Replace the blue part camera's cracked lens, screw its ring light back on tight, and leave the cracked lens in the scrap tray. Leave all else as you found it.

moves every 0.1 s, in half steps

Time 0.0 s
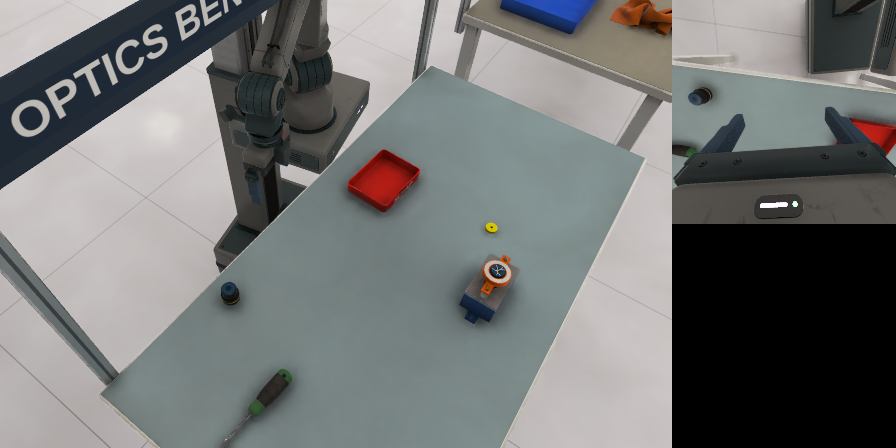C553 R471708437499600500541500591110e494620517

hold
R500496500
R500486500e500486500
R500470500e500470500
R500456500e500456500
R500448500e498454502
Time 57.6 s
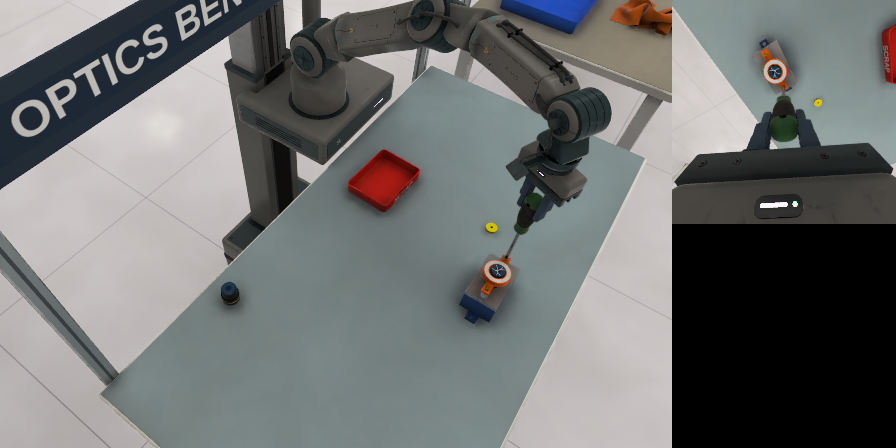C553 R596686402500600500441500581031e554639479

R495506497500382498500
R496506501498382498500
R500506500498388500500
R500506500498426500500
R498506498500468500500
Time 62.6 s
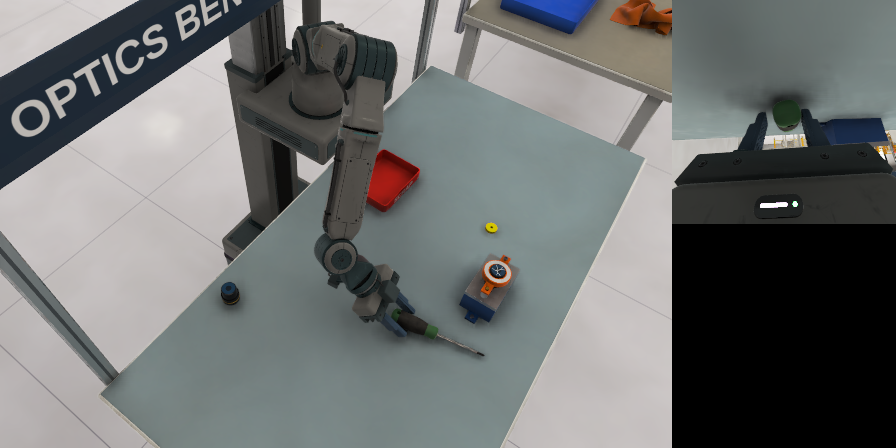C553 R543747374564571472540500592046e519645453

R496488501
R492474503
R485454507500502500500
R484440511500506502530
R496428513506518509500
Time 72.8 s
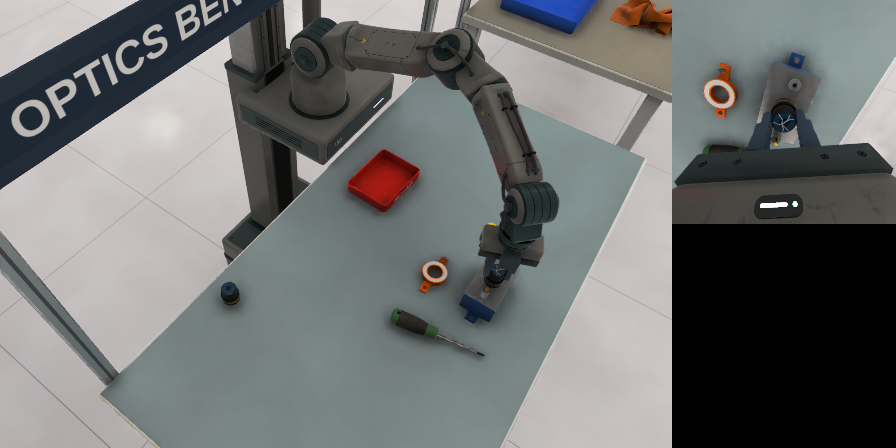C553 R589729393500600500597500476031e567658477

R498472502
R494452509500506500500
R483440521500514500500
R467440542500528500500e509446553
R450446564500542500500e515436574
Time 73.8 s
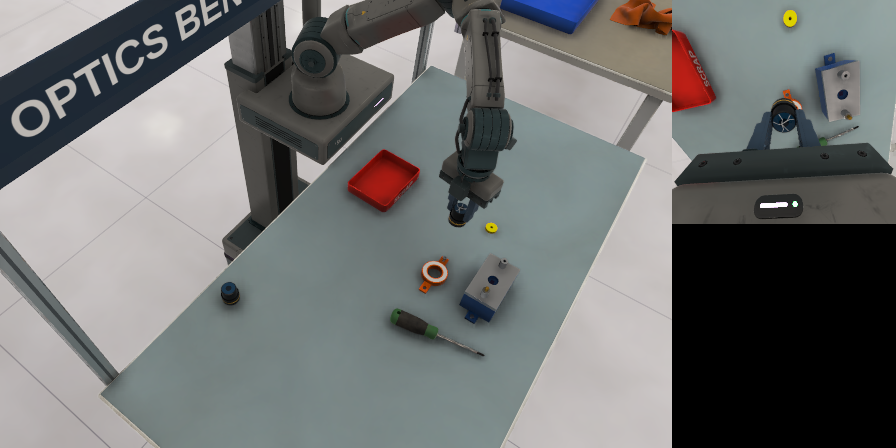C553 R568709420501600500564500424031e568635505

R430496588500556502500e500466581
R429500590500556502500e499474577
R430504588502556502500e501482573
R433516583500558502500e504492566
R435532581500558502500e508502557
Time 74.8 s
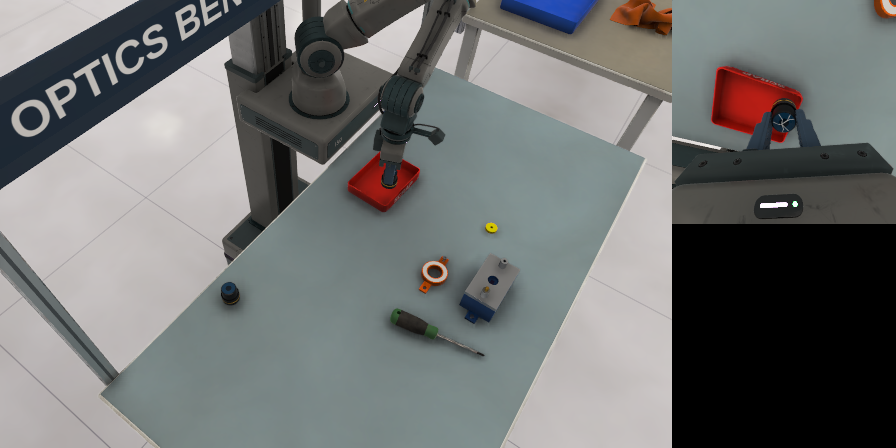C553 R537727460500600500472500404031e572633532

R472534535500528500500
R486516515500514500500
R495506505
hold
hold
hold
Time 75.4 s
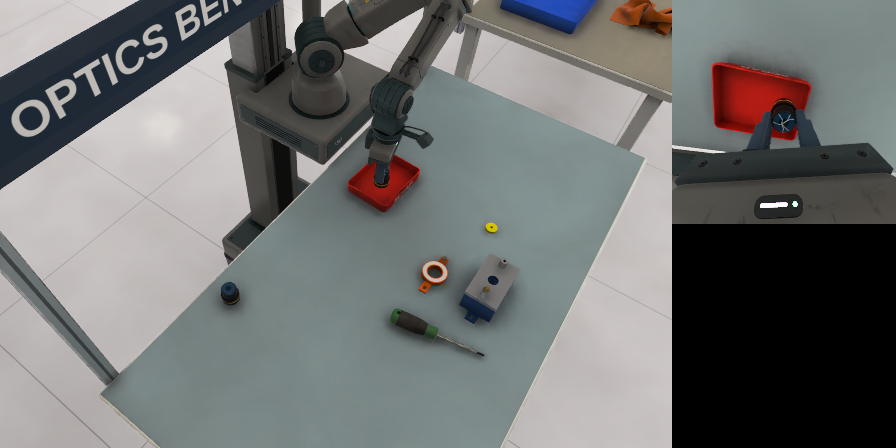C553 R534730463500600500463500407031e574635533

R500508500
R500518500
R500532500
R500542500
R500542500
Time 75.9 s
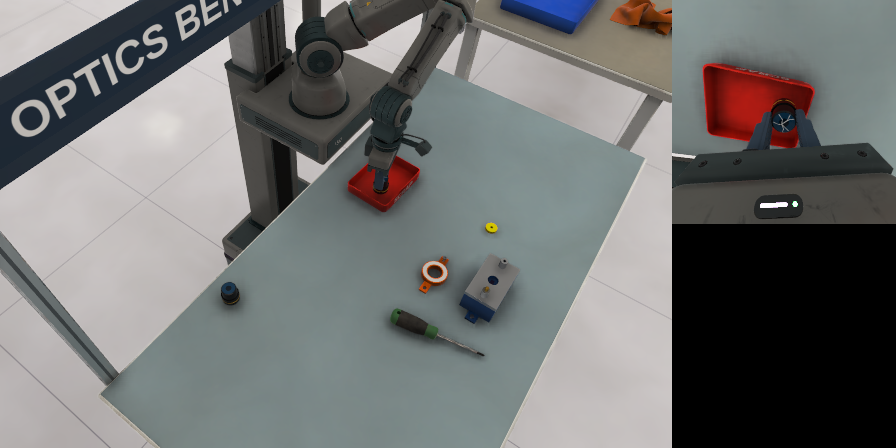C553 R534737463500600500463500407031e575637530

R500534500
R500522500
R500514500500500500519
hold
hold
hold
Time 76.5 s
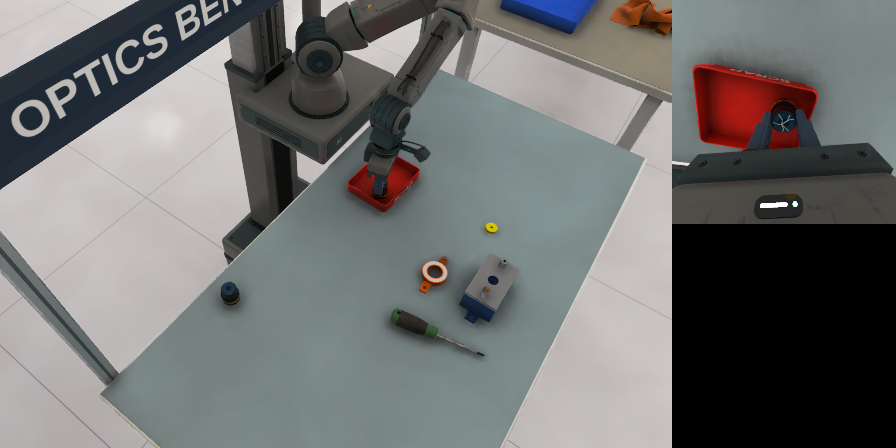C553 R534741463500600500463500407031e576639528

hold
hold
hold
hold
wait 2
R500488500
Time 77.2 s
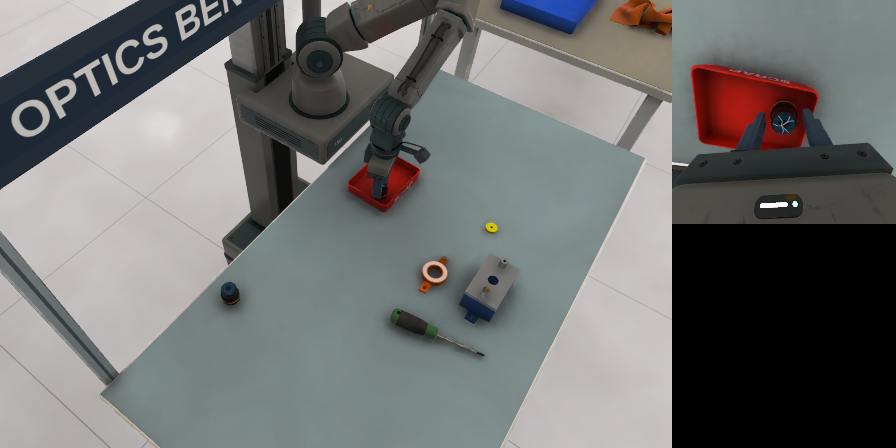C553 R534742463500600500463500407050e577640527

R500476500
R495458497e489484516
R488448490500496500504e486480511
R471454475500490500500
R452470458500484500500
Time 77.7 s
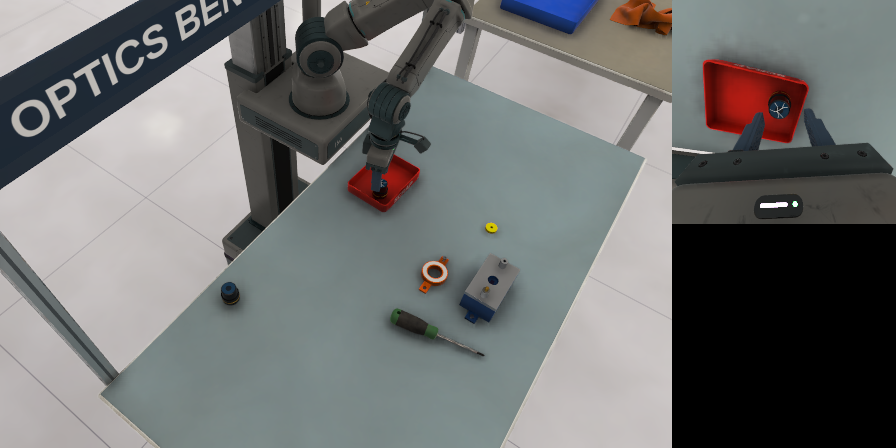C553 R532732461500600500466500406054e574635529

R430486439500480500500
R418496429500476500500
R414500428500474500500e461492385
R416500428500474500500e458498390
R416500428500474500500e453502397
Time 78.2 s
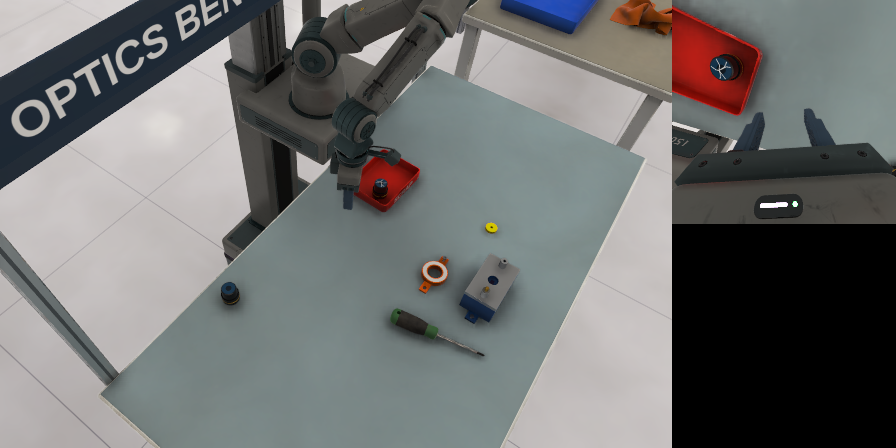C553 R513730444500600500486500401054e565632503

R416500428500474500500e446502402
R416500430498474500500e445506410
R418500429498474500500e442508415
R419502431498474500500e441514417
R418500429500474500500
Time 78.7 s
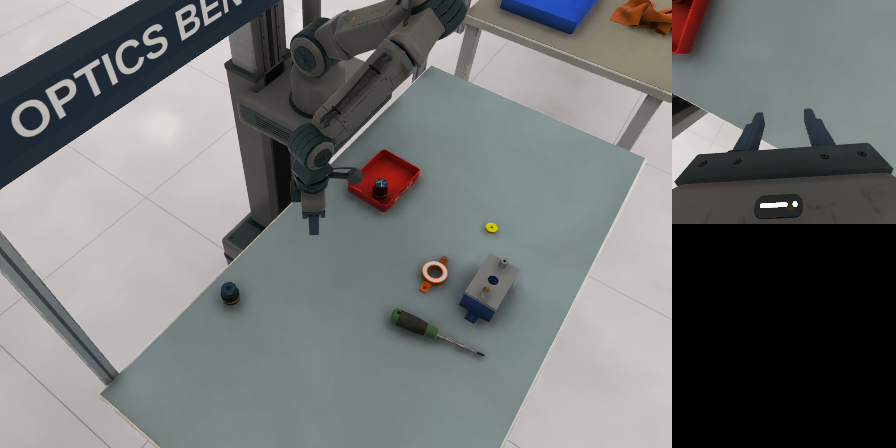C553 R492730427500600500508500400054e550633480

R418500429500474500500
R418500429498474500500
R416500430498476500500e429526433
R416500430498476500500e430532435
R416502428500474500500e424534438
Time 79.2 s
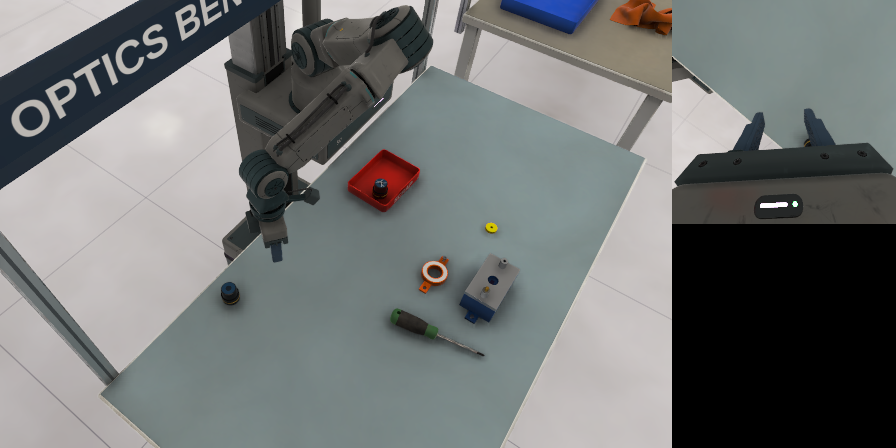C553 R471730409500600500530500405054e533639462

R416500428498474500500e419532443
R416500430498474500500e418536450
R423500434498476500500e421536457
R442500449498482498500e438530468
R462500466498488498500e456520479
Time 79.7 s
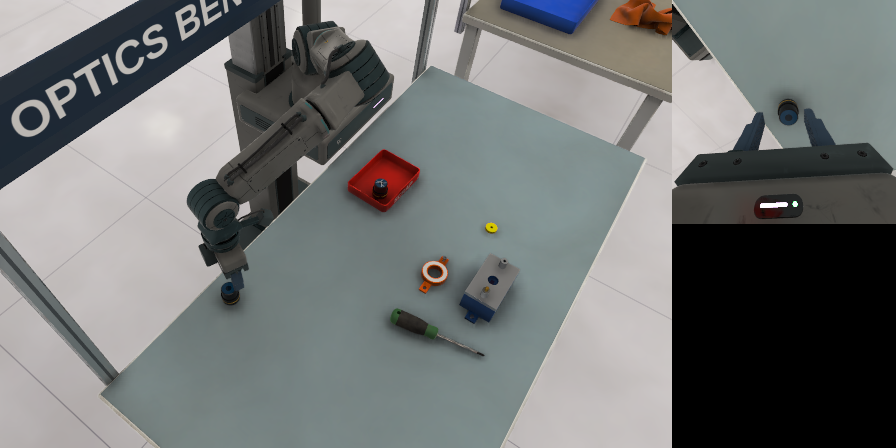C553 R451730392500600500549500413054e514648450

R481500485
hold
R502498500500500502500
R502498500
hold
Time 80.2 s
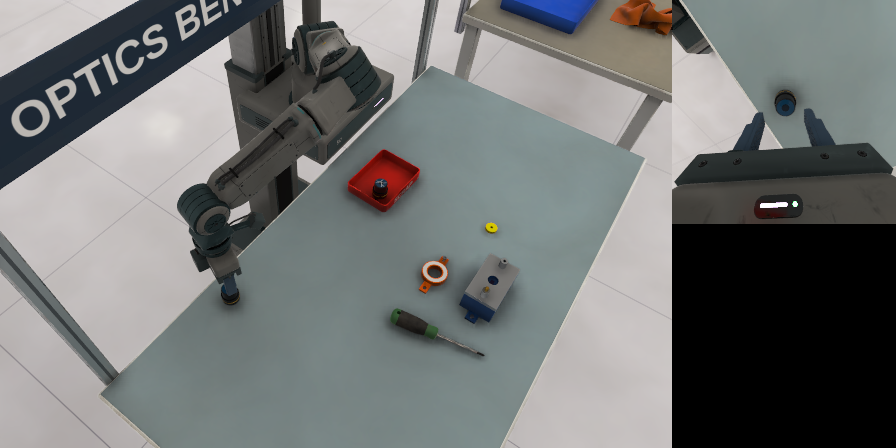C553 R449730390500600500552500414054e511649449

R498508500
R502520500
R504534499
R504548497
R502548498
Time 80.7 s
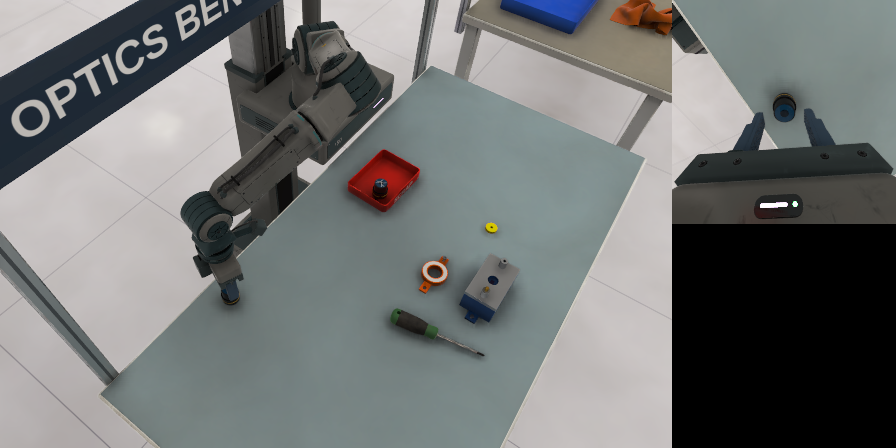C553 R450736390500600500552500414054e511652447

R502536500
R500518500
hold
R500502500
hold
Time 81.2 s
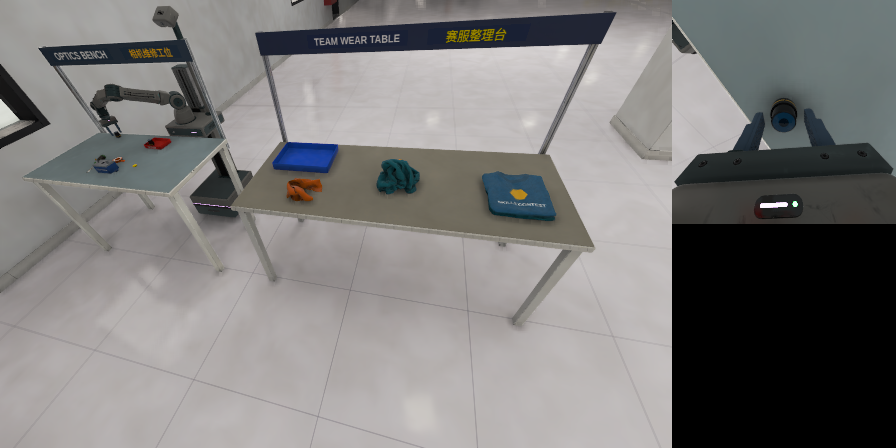C544 R024733805500600500438500421054e099645767

R502500500500500500473
hold
R500500500
hold
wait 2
R500488500
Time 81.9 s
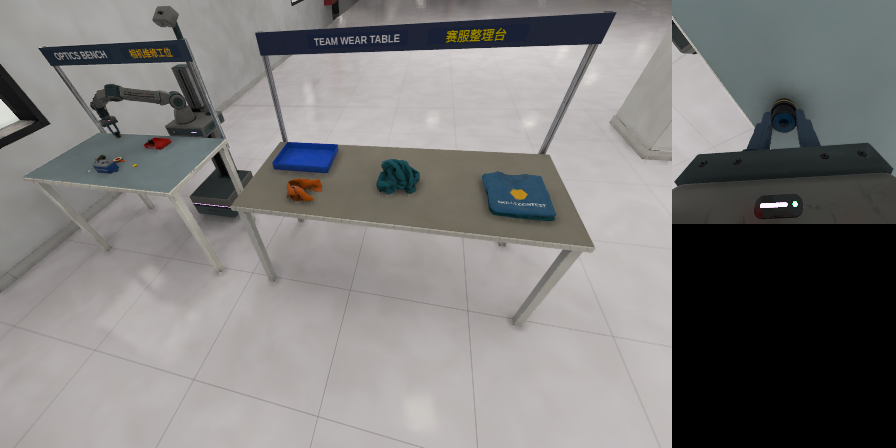C544 R024733805500600500438501421031e099645767

R501474496
R508450481500496500500
R515434462500492500500e532464480
R525422431500486500500e549456465
R536422407500482500500e561452455
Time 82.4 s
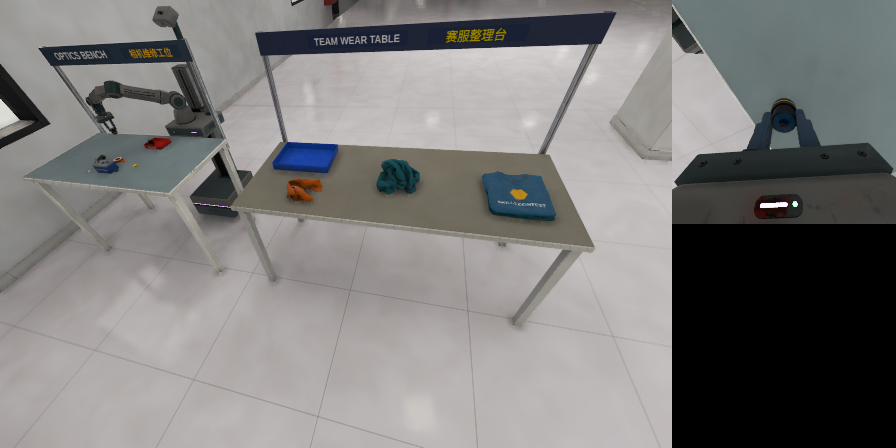C544 R027720798500600500442500418031e105638764

R541420392500478500500e572450454
R545422388500478500500e573454459
R543426390500478500500e570460464
R543432388498478500500e565466467
R544450384498480500500
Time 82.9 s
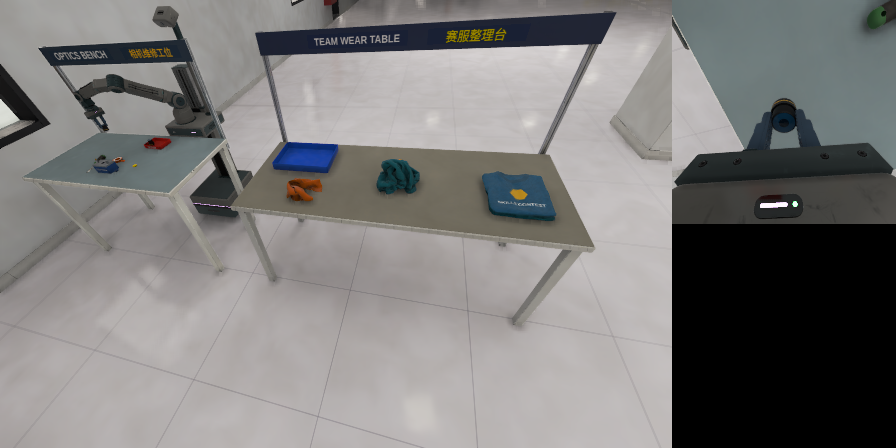C544 R038702770500600500458500409031e123627753

R547470379500480500500
R548486375500480500500
R548494373500478498500
R548498375500480498500e543510463
R548500375500480500500e542514463
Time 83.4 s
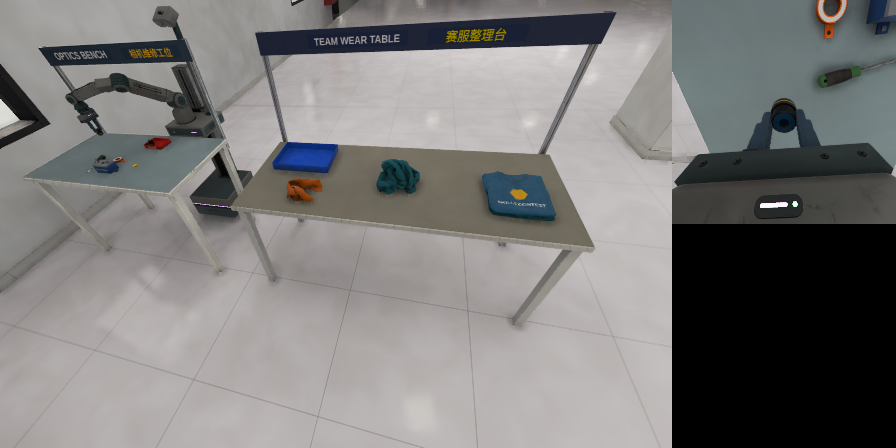C544 R049698739500600500475500403031e136626745

R550502373500480500500e539516467
R550504375498478500500e532520469
R548510375498478500500
R548518375498480500500
R550524375500480500500
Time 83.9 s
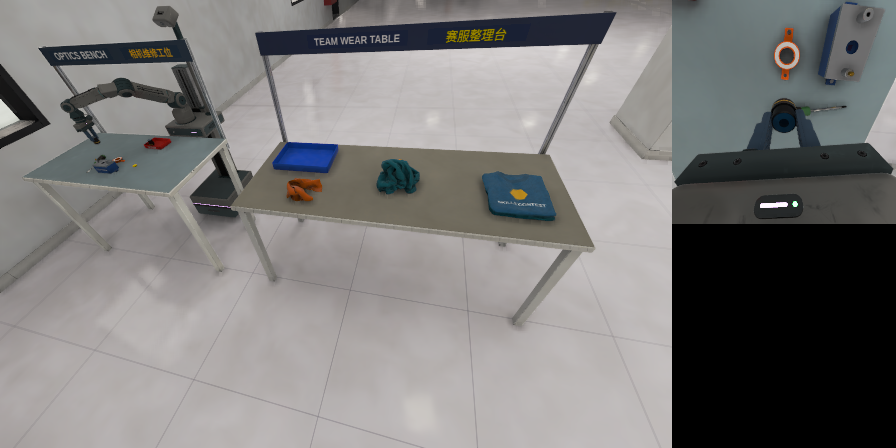C544 R061700707500600500493500400031e144632737

R550528377500480500500
R547530379500478500500
R544528386498480500500
R533522413498486500500
R523514441498490500500
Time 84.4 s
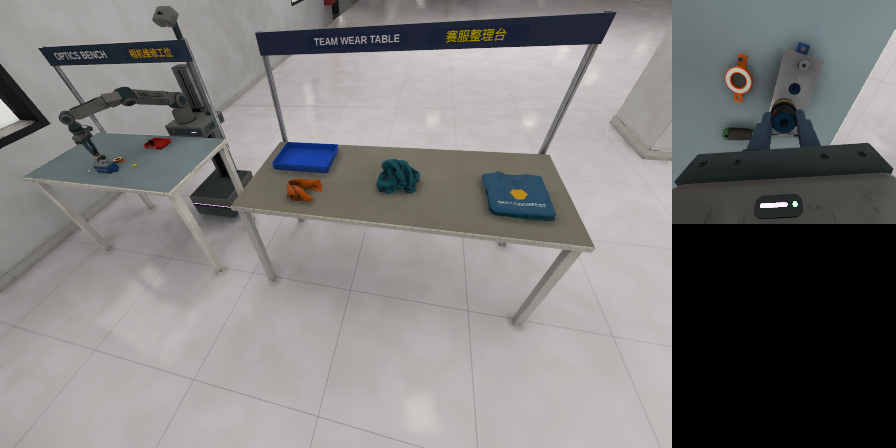C544 R073707678500600500510500400031e144643730

R511506474
Re501510494
hold
hold
hold
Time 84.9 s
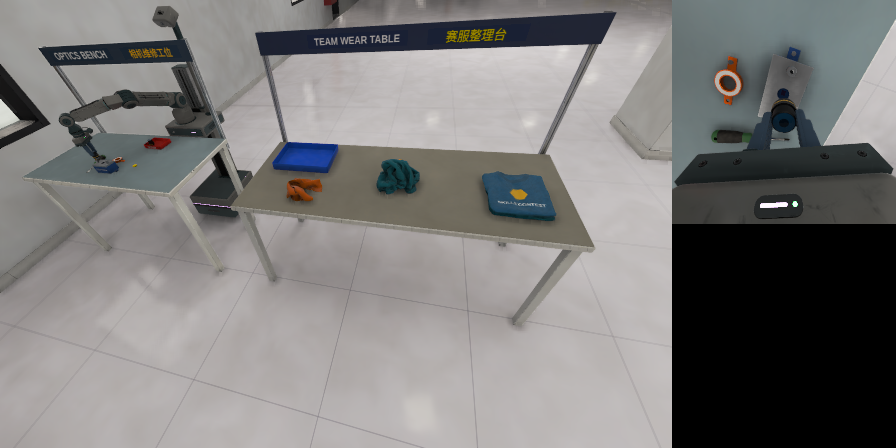C544 R074708675500600500512500401031e143646729

R502504500
R506512501
R510524502
R512534502
R512538502
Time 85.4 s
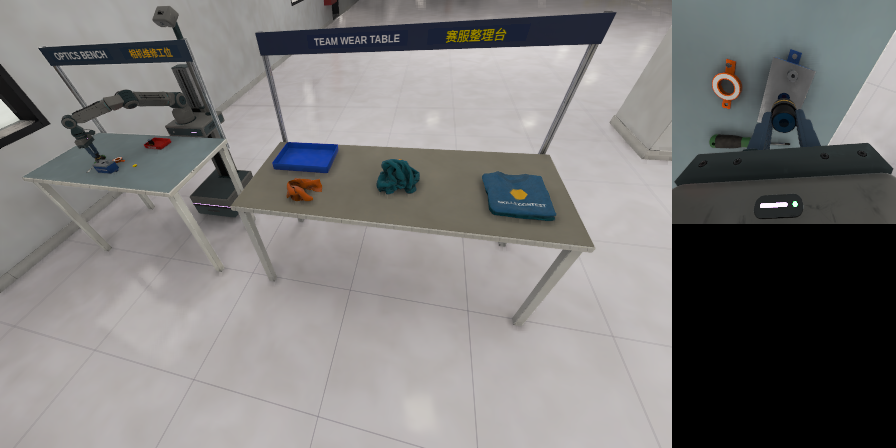C544 R076712675500600500512500401031e145646728

R508536500
R504530501
R502524500
R502516500
R500510500
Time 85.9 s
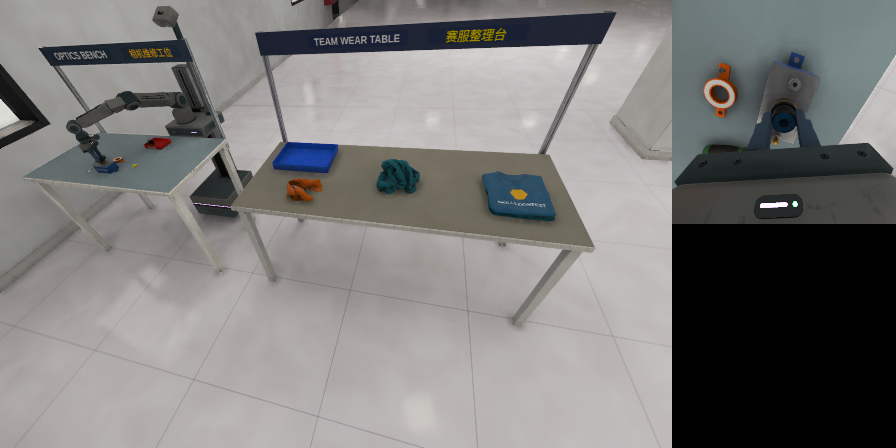C544 R077720675500600500512500401031e147648727

hold
hold
R500500500
hold
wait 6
R500500500500500500520
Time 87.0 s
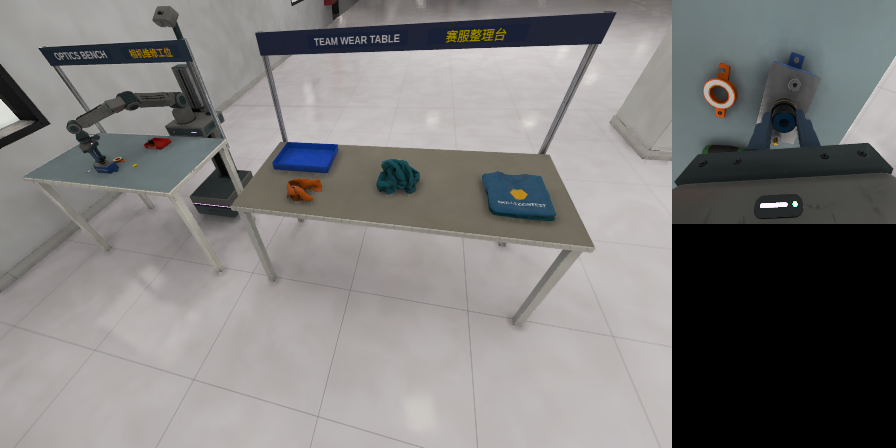C544 R077720675500600500512500401036e147648727

hold
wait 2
R500498500
R500492500
R500480500
R501462504
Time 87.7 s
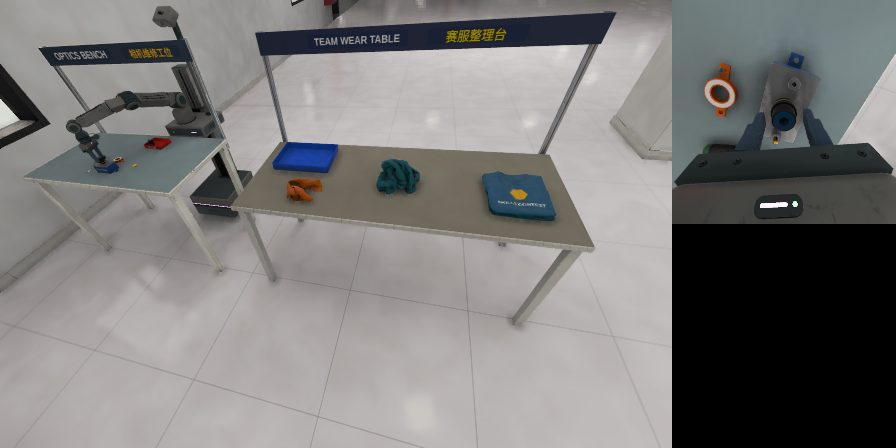C544 R077718675500600500512500401051e147648727

R502450513500500500527
R502454533
R502468555
R504488578
R505506591e540452516
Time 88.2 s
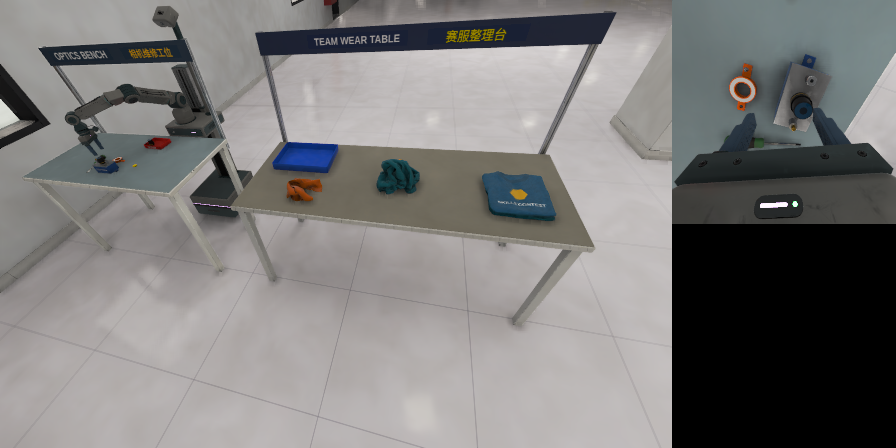C544 R077709685500600500512500401078e151637731

R506530587
R505552572
R503572558
R502576545
R502564531
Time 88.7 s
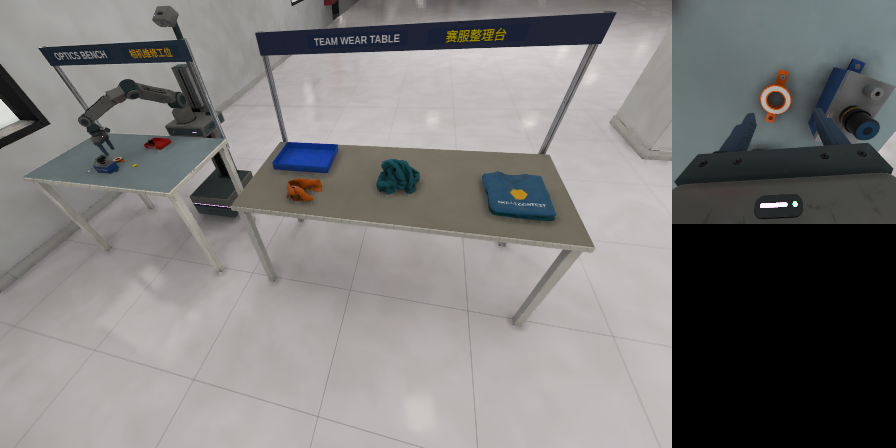C544 R078723702500600500512500401078e155633732

R501542518
R500520508
hold
R500500502
hold
hold
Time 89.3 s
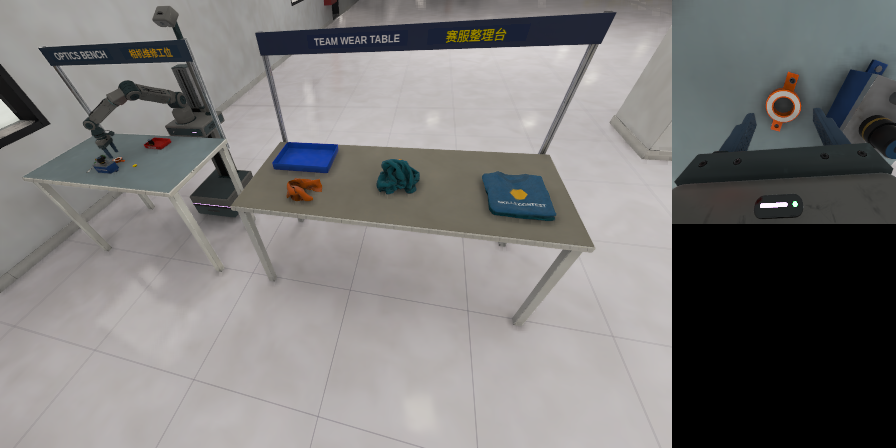C544 R078728705500600500512500401078e155634731

R500504500
R500512500
R500524502
R500536502e498522489
R500542502
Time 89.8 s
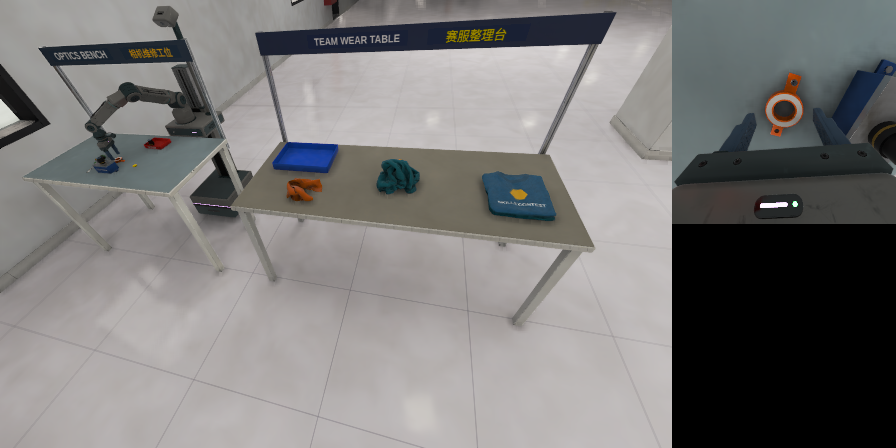C544 R078734705500600500512500401078e154637730

R500540500
R500530500
R500520500
R500510500
hold
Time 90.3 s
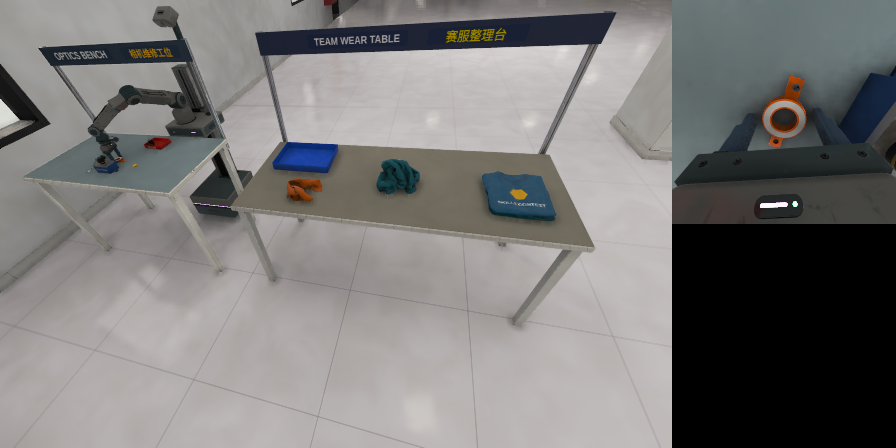C544 R078739705500600500512500401078e153640729

R500500500500500500471
hold
hold
hold
hold
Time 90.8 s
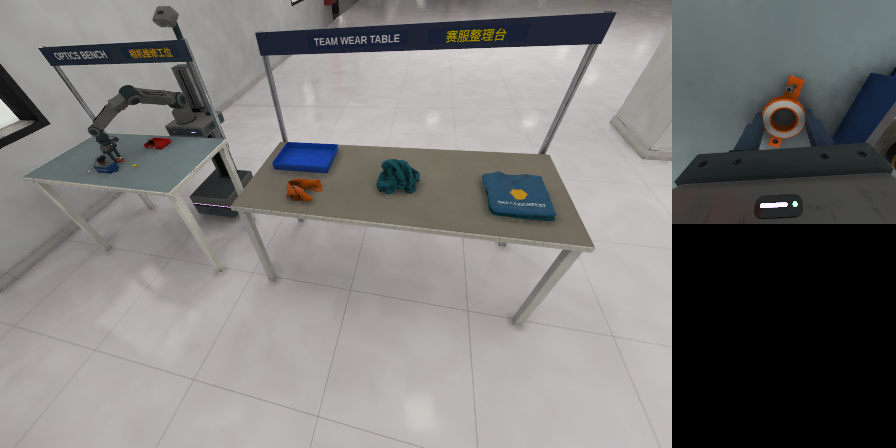C544 R078739705500600500512500401053e153640729

hold
R500490500
R500478500
R500458498
R500440492
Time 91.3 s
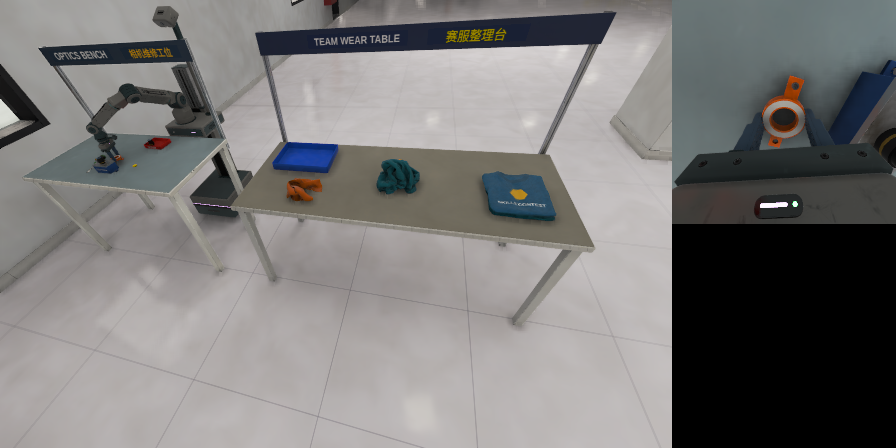C544 R078734705500600500512500401053e153638730

R499422482
R499412473e512476510
R497408463e509482508
R496416455e501490506
R497434440e492504500
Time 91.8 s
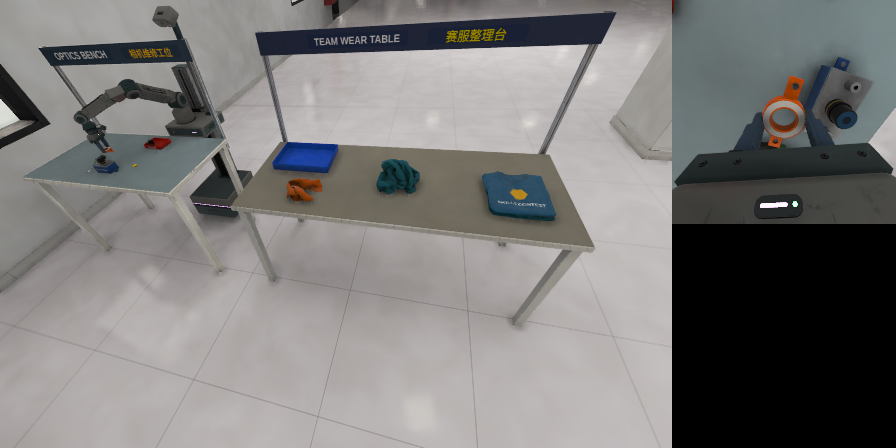C544 R078713696500600500512500401053e155633732

R497456428
R495480416
R494498413
R497512428
R499518449
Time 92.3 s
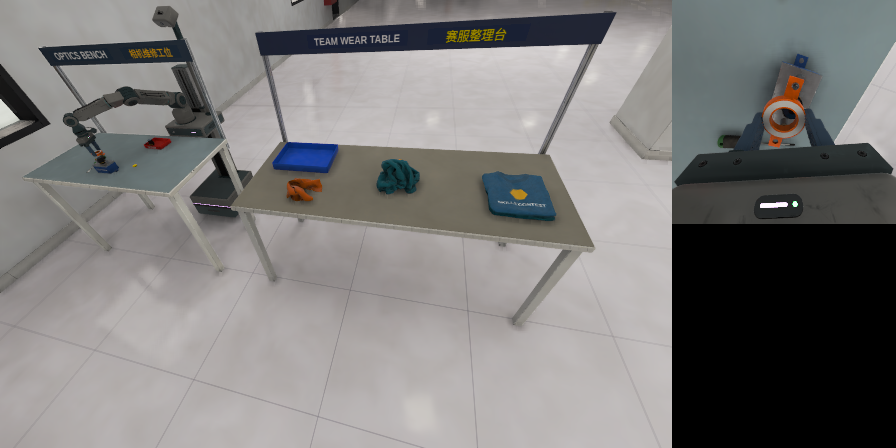C544 R077710677500600501512501401053e148642729

R499516473
R500514490
hold
hold
hold
R500502500
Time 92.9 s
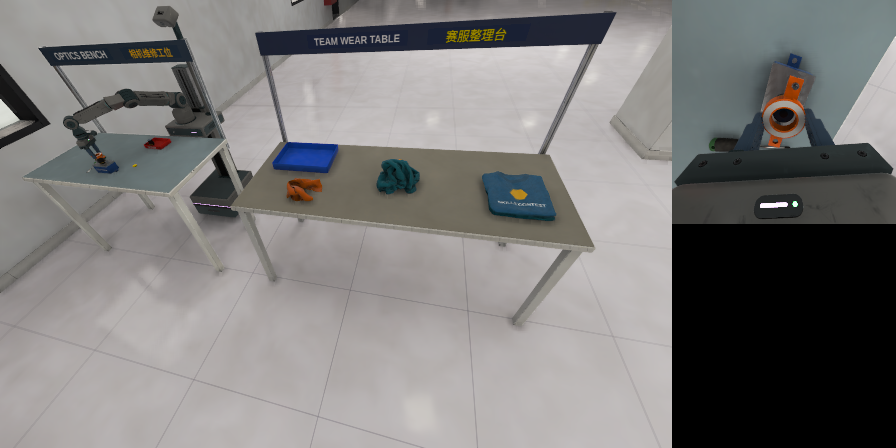C544 R077712675500600500512500401053e146645728

R498510500499500504500
R498518502499500508500
R500520502498500510500
R502514502499500508500
hold
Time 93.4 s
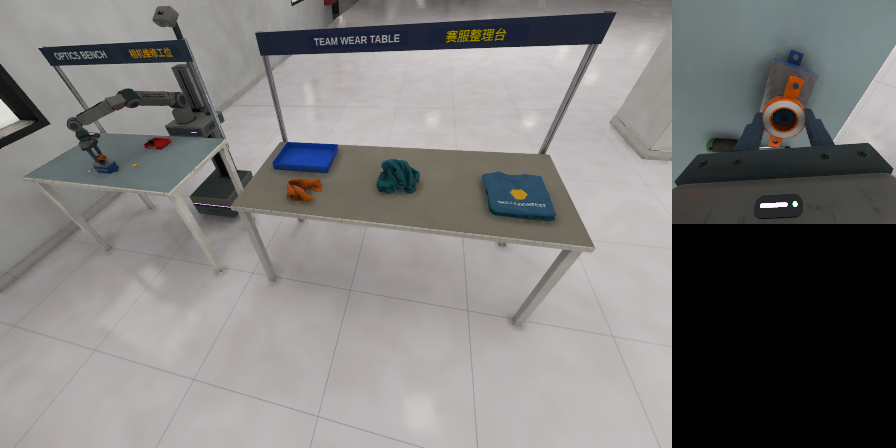C544 R077716675495600499512499401053e150645727

R500502500
hold
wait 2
R500502502
R500506502
R500506500
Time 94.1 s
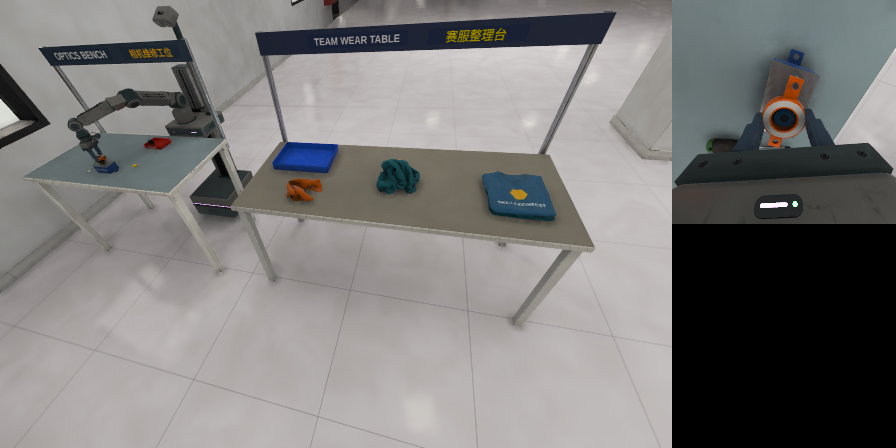C544 R077717675494600499512499401053e150645727

R500504498
R500502498502502500500
hold
R500500500500500500500
hold
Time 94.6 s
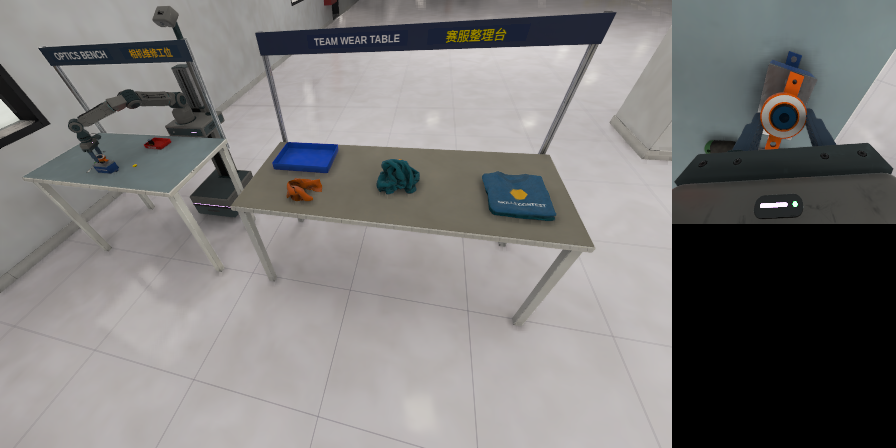C544 R077717674494600500512501401054e151646727

hold
hold
hold
R502502500501500496500
R502504500501500492500
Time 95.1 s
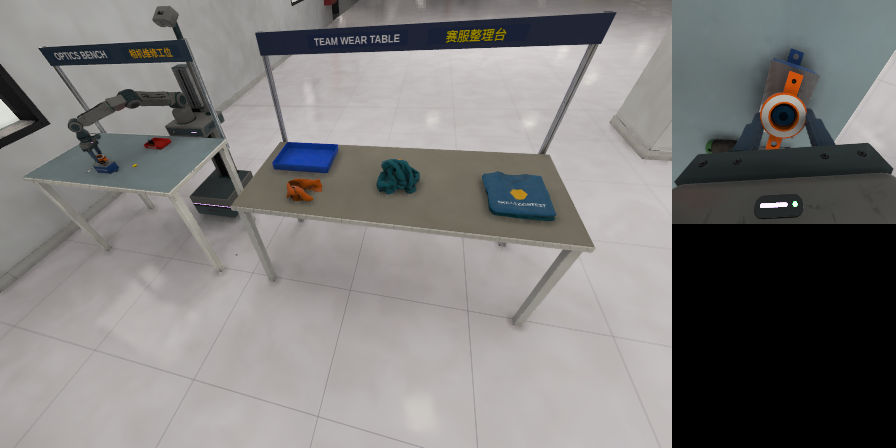C544 R077717675495600499512500401054e150645727

R500506500501500492500
R500506500501500492500
R500508500
R500510500
R502510500
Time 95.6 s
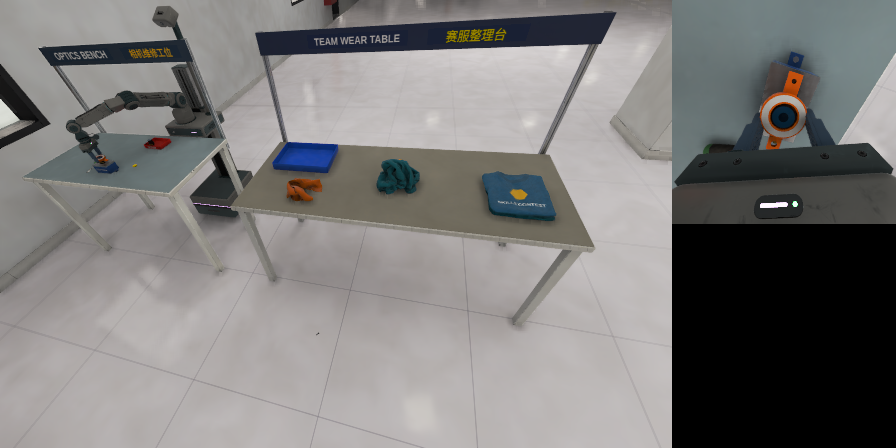C544 R076719675500600500511500401054e146648727

hold
hold
hold
hold
hold
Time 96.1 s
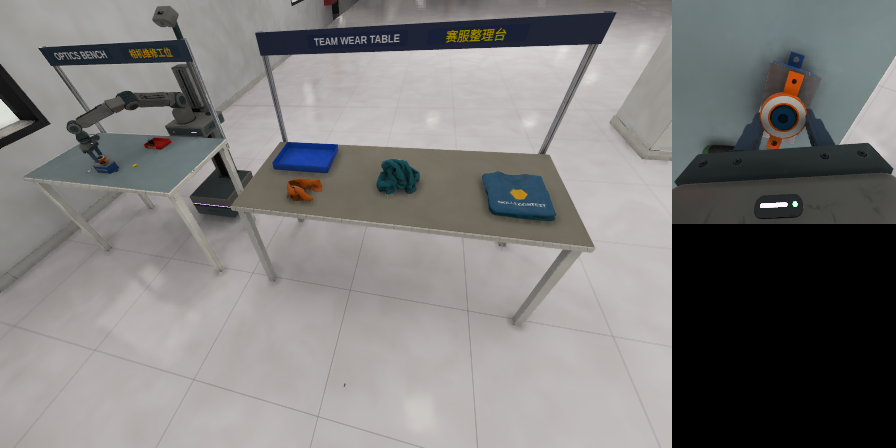C544 R077720675500600500511500401053e146648727

hold
hold
hold
hold
hold
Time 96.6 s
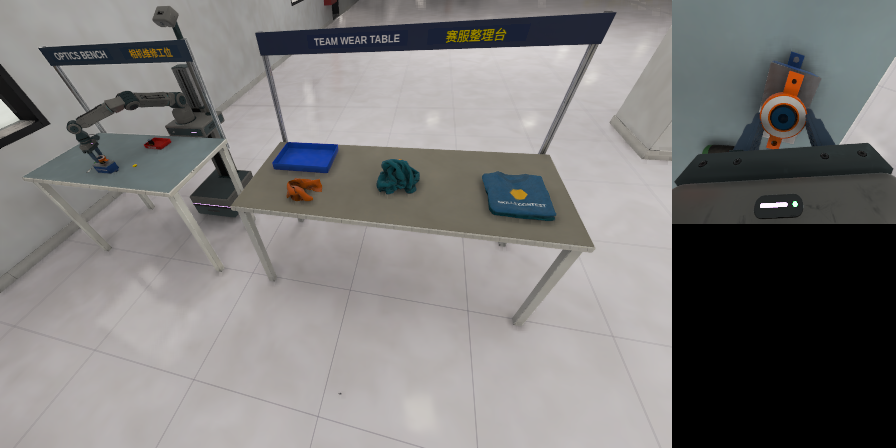C544 R077720675500600500512500401053e146648727

hold
hold
hold
hold
R500498500499500496500
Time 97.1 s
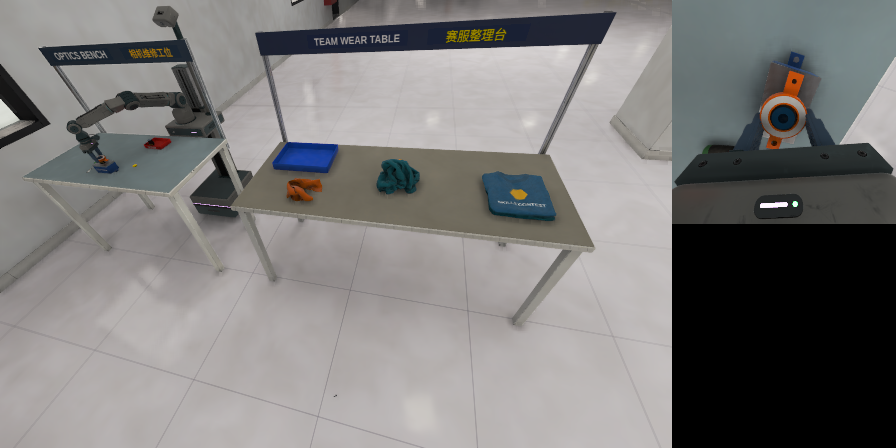C544 R077720675500600500512500401053e146648727

R498494500497500493500
R496494501498500491500
R496492501496500491500
R496494499496498489500
R494494499494498487500
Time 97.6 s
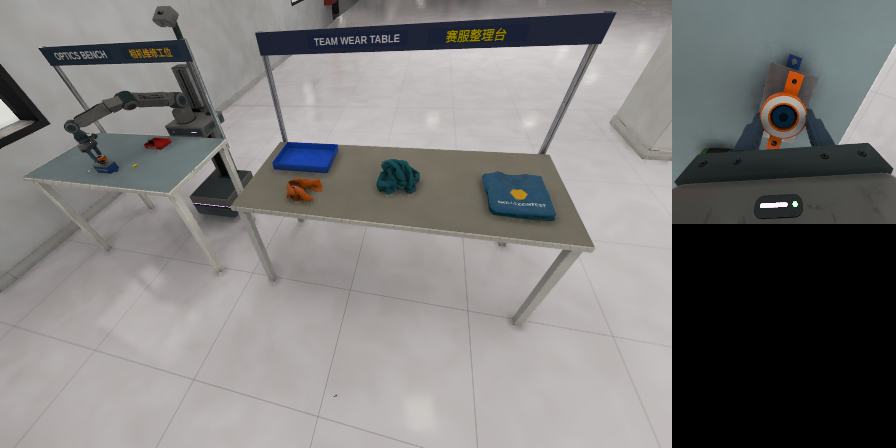C544 R076719675507600498512497401053e142648729

hold
R498498500499500496500
hold
R500500500
hold
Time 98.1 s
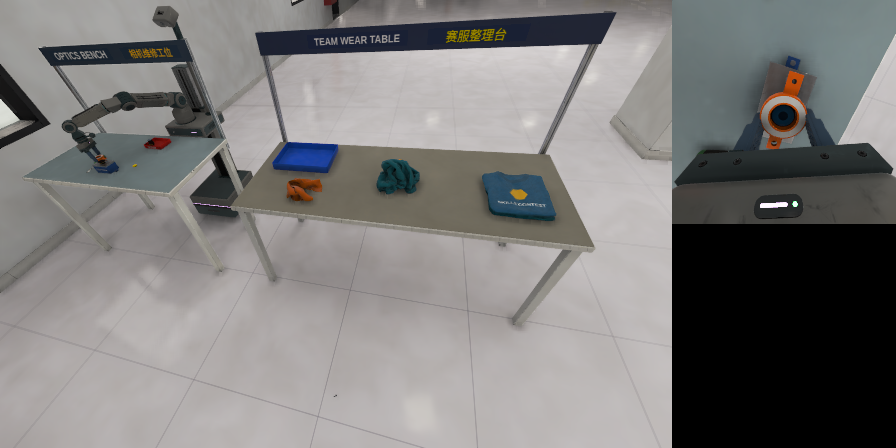C544 R076718675511599496512495401053e138649730

hold
hold
R500502500500500498500
R500504500
hold
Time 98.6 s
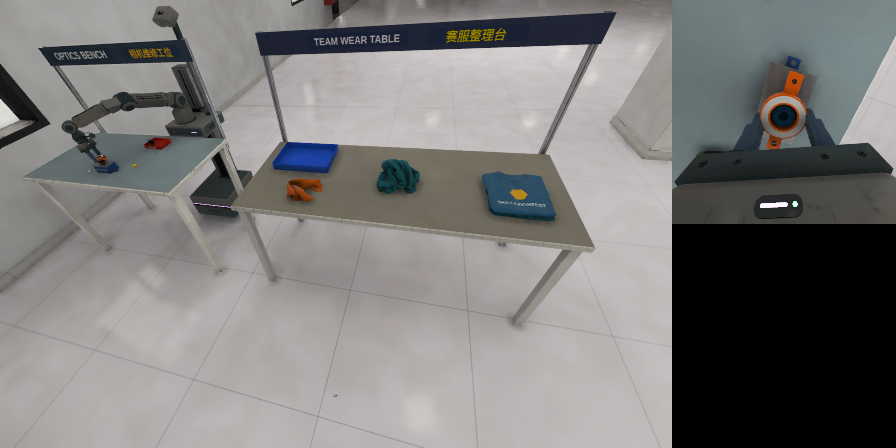C544 R075719675512599497512495401053e138650730

R500504500e505508495
R500504502e505506495
R500504500
hold
hold
R500504500
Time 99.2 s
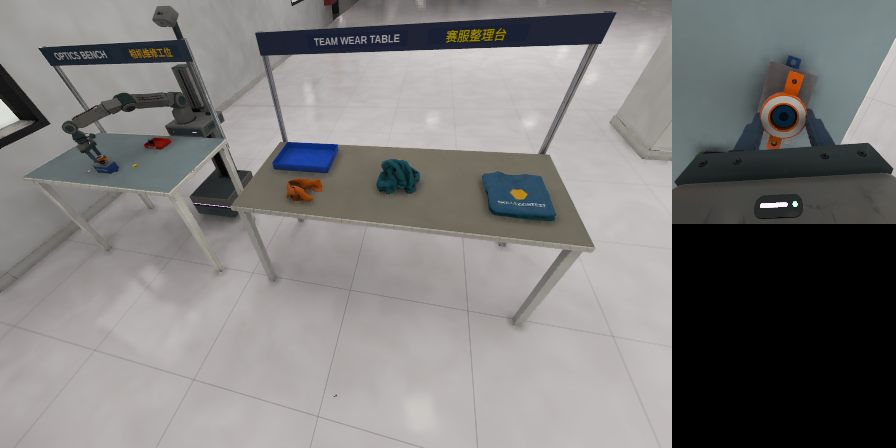C544 R075720675512599497512495401053e138651729

R500508500
R500510500
R500508500
hold
hold
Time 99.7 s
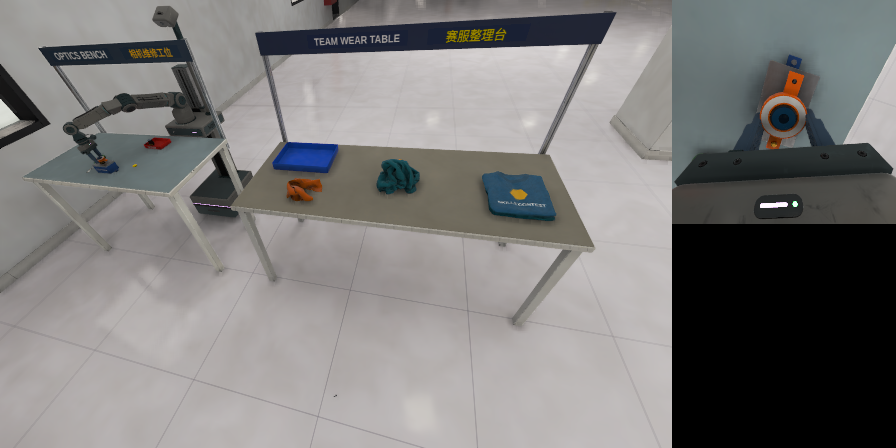C544 R075721675512599497512495401053e138651729

hold
R500500500500500500521
hold
hold
hold
R500494502
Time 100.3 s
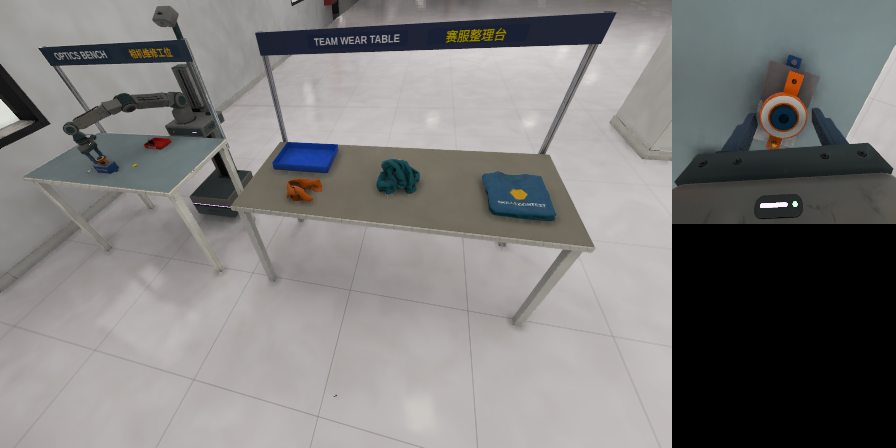C544 R075721675512599497512495401074e138651729

R500482502
R500464500
R500446500
R497436504500500502500
R492436509499498506500
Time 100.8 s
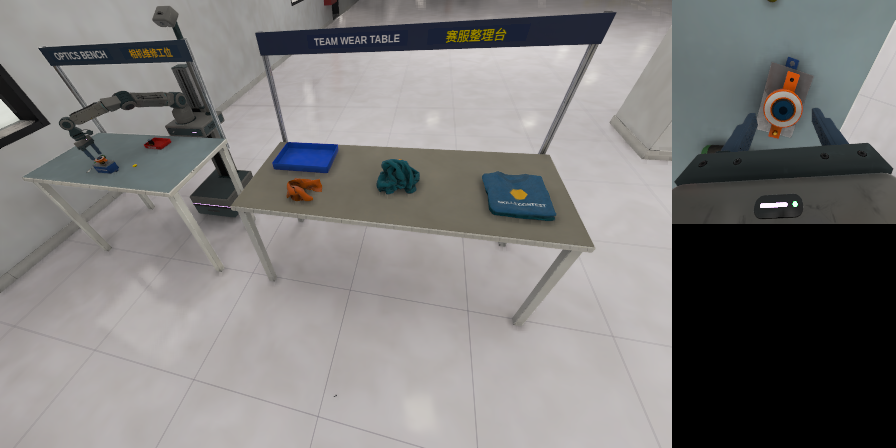C544 R075712675512599496512495401074e138647731

R485444514500496510500
R478448520499494514500
R469452527499494516500
R460450537499492518500
R451450544499492518500e512468514
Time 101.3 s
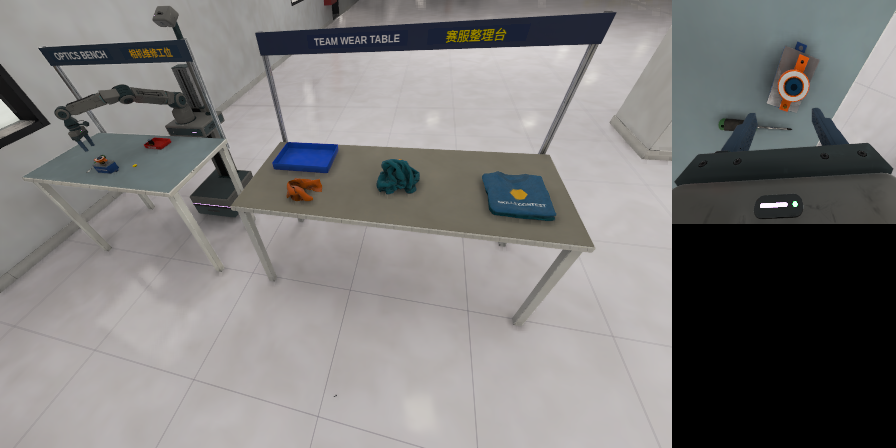C544 R069699681500600496518496402074e141638734

R441450554498492520500e507468516
R434452561498492520500e500468520
R429454566498492520500e494468523
R426458570499492518500e487472524
R426462570499492516500e483476525
